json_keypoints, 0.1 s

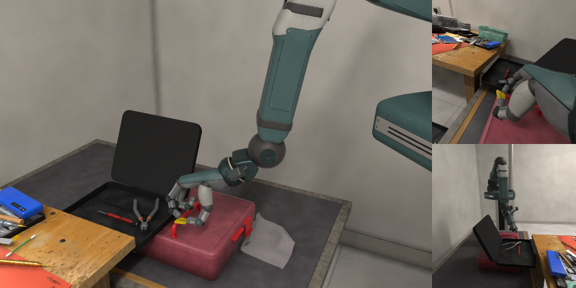R 226 560 121, -24 45 -86, 76 64 12, 9, tips 17 26 107, 19 57 108, 7 43 68. Camera -467 709 616, 87 -28 -41, -31 -95 1
{"arm": {"points": [255.2, 505.3, 224.2, 215.5, 550.4, 119.3, 237.5, 568.7, 122.9], "thumb": [17.3, 26.5, 106.6], "index": [18.6, 57.2, 108.2], "middle": [6.7, 43.5, 67.5]}}

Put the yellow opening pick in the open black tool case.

{"arm": {"points": [271.6, 554.2, 228.1, 235.7, 603.0, 124.0, 250.9, 615.7, 126.6], "thumb": [17.1, 28.9, 105.5], "index": [19.6, 51.7, 105.7], "middle": [6.7, 44.1, 64.9]}}
